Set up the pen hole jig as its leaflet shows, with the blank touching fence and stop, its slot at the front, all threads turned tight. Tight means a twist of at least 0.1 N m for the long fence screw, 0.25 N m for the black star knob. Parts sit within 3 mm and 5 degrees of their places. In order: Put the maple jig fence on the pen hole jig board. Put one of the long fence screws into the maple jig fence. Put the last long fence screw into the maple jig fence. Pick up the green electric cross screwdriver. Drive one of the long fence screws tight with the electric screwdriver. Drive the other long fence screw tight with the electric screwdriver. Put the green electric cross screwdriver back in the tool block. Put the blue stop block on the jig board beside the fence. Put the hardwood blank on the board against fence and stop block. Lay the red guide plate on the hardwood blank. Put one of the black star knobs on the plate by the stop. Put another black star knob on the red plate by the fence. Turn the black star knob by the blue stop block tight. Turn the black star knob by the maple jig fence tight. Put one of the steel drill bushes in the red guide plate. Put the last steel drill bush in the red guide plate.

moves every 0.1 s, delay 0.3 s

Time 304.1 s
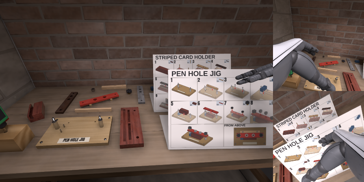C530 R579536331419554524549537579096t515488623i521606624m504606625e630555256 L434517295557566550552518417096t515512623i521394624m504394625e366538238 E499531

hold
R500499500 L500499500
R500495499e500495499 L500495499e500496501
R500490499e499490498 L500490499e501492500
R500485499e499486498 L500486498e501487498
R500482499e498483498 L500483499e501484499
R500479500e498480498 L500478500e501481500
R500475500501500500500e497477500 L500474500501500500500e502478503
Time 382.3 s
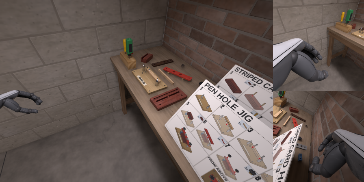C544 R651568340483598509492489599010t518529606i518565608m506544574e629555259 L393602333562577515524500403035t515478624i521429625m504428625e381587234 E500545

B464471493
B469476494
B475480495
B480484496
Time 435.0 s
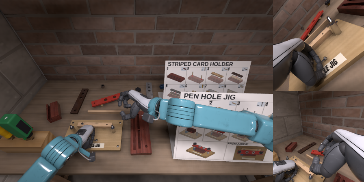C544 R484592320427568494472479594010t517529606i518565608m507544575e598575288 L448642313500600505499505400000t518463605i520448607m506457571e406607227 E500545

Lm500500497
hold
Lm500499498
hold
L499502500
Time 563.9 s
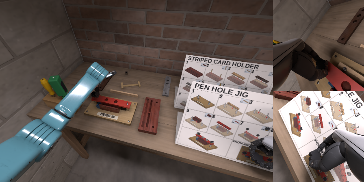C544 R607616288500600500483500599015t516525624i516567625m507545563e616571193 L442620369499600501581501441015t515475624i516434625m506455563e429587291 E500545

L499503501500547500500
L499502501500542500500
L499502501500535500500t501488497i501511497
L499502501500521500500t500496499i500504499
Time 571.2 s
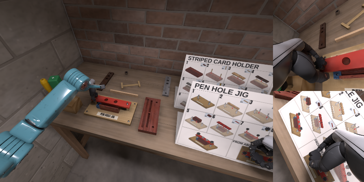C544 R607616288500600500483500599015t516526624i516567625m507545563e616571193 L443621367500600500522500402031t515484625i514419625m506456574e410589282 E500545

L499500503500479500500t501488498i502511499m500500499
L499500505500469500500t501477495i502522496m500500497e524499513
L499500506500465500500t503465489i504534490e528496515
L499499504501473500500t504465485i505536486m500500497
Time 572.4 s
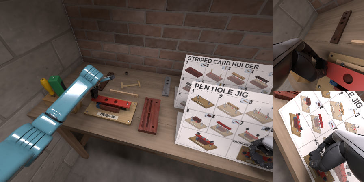C544 R607616288500600500483500599015t516526624i516567625m507545563e616571193 L442621369500600500567500426013t513473624i515433624m506456566e422588288 E500545

L499499502500501500500
L499500502500508500500
L499500502501516500500
L499500502501520500500t508459480i506533485m500499500
L499500502501520500500
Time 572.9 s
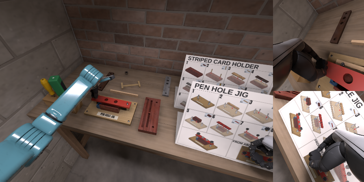C544 R607616288500600500483500599015t516526624i516567625m507545563e616571193 L442621369500600500567500425013t513473624i515433624m506456563e422588288 E500545

L499500502501521500500
L500499502501521500500
L500500503500521500500
L500500503500521500500
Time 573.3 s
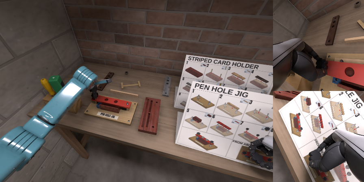C544 R607616288500600500483500599015t516526624i516567625m507545563e616571193 L442621369500600500543500410014t515472624i516433624m506455563e415589285 E500545

L501499503501521500500
L501500503501521500500
L501500503501521500500
L502500502501521499500
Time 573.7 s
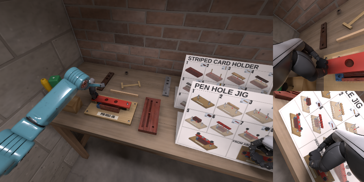C544 R607616288500600500483500599015t516526624i516567625m507545563e616571193 L442621369500600499519499402014t516473624i516433624m506455563e410588283 E500545

L502500502501521499500
L503500502501522499500
L503499502501522500500
L504499502501522500500t500460480
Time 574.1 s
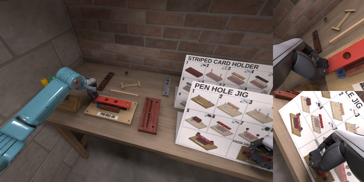C544 R607616288500600500483500599015t516526624i516567625m507545563e617571193 L441621369500600500491500400014t519473624i516433624m506455563e406586282 E500545

L504500502501521499500
L504500501500521499500t497460480
L505499501500522499500
L505499501501521499500t494461481i506534485
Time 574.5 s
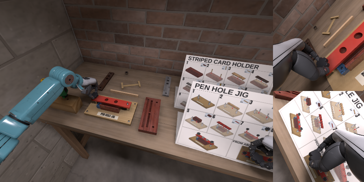C544 R607616288500600500483500599015t516526624i516567625m507545563e617571193 L441621369499600500460500408013t523472623i515433624m506455563e403582282 E500545

L505499500501515499500
hold
Lt492461482i506535484
Rt502515496
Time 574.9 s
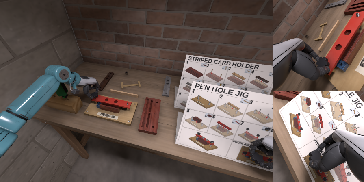C544 R607616288500600500483500599015t516526624i516567625m507545563e617571193 L441621369500600500439500421013t525472623i515432624m506455563e403580284 E500545

hold
L501500500500500500500t491461482
hold
Lt489462481i506536483
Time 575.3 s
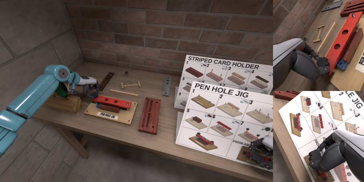C544 R607616288500600500483500599015t516526624i516567625m507545563e617571193 L441621369500600500436500423013t525472623i515432624m506455563e403580285 E500545

hold
L500500500500500500500
hold
Lt488462481
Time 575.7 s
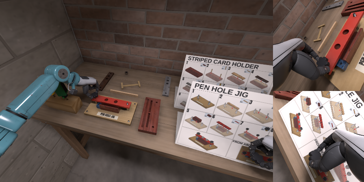C544 R607616288500600500483500599015t516526624i516567625m507545563e616571193 L440621369500600500437500422013t524471623i515432624m506455563e403580285 E500545

hold
L500500500500500500500
hold
Lt487462481i506537483
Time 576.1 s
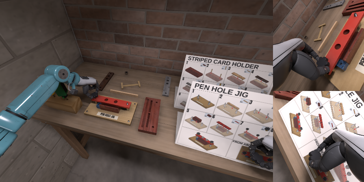C544 R607616288500600500483500599015t516526624i516567625m507545563e616571193 L440621369500600500439500421013t524471623i515432624m506455563e402580284 E500545

hold
Lt492467486i505531488
L502500501500505500500t495487497i503513497
L505499501500508499500t500501500i501500500
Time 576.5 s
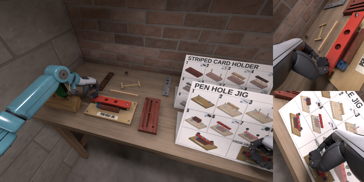C544 R607616288500600500483500599015t516526624i516567625m507545563e616571193 L441621369500600500440500420013t523471623i515431624m506455563e402580284 E500545

L506499501500507499500t500501500i500499500
Lt499500499i500498500
Lt499500499i500498500
Lt499503499i500495500m500500501
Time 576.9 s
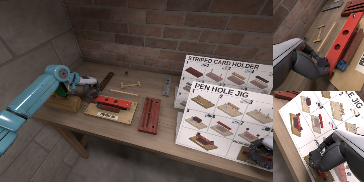C544 R607616288500600500483500599015t516526624i516567625m507545563e617571193 L441621369500600500436500423017t524475624i515430625m506455563e403580285 E500545

Lt495506500i500495500m500501505
Lt492506500i500497500m500502507
Lt492504501i500500501m500501507
Lt496501501m500500506
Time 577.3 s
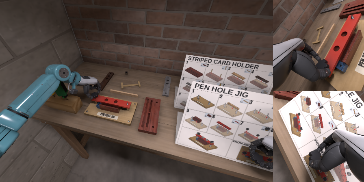C544 R607616288500600500483500599015t516526624i516567625m507545563e616571193 L442621369500600500434500424022t523478623i515426625m506455564e403580285 E500545

Lt499499500i500501500
L500499500t500498500m500500503
hold
hold
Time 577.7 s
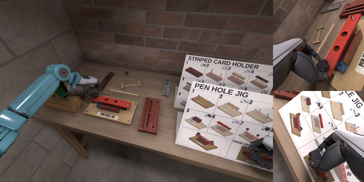C544 R607616288500600500483500599015t516526624i516567625m507545563e616571193 L442621369500600500434500425027t515483624i515425626m506457572e403580285 E500545

Rt500515496
hold
hold
R492498504500498500500e499508505 L500493500
R481496509500495500500e500514512 L500485500
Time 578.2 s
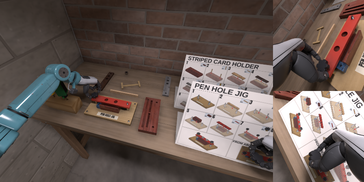C544 R607616288500600500483500599015t516526624i516567625m507545563e616571193 L442620369500600500434500425025t515481624i515425625m506457574e403580285 E500545

R467493515500491500500e508510523 L499473501499498499500
R456491520500489500500e519500533 L498466501497496497500
R450489523500487500500e524495544 L495467503495492494500
R449489524500487501500e525491552 L493475505493488491500
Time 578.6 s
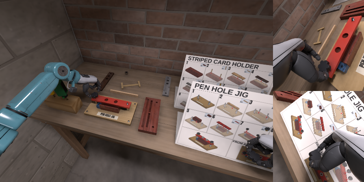C544 R603616289500600500480500598015t516526624i516567625m507545563e616574195 L442617370500600500434500425025t515481624i515425625m506457574e403579286 E500545

R452489522500488501500 L493482505493487489500
R456490520500488501500 L494486504494488489500
R461491518500489501500 L494487504495489491500
R466493516501491501500 L495489504496491492500
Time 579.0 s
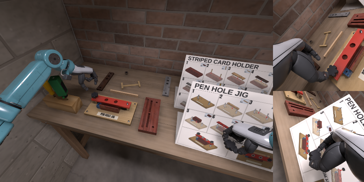C544 R584611298501600499463501593015t516526624i516567625m507545563e625573213 L441605370509599494443500418025t515481624i515425625m506457574e402574288 E500545

R470494514501493501500 L496491503496492492500
R468494515500492501500 L495490502496491492500
R461494519500489501500 L494487503496489490500
R453494524500486501500 L493485504496487488500
